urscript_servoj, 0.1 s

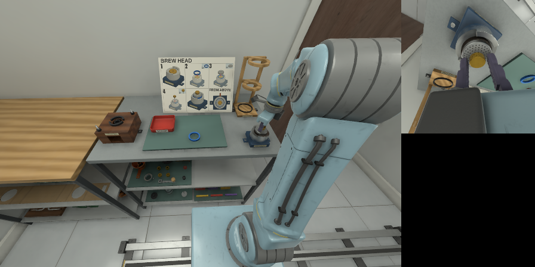R joints -2 12 -23 111 -13 68 93, 451 -127 98, 0 1 -100, -69 72 0, 32. Torso joints 349. Base. Camera 20 182 516, 68 -3 -73, -4 -100 0
servoj([-0.0299, 0.2101, -0.4071, 1.9382, -0.2193, 1.1873, 1.6279])
rq_move(142)
set_torso([0.349])
set_base([0.000, 0.000, 0.0000])

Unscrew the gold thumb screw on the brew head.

servoj([-0.0883, 0.2033, -0.4866, 1.9550, -0.2037, 1.1798, 2.0649])
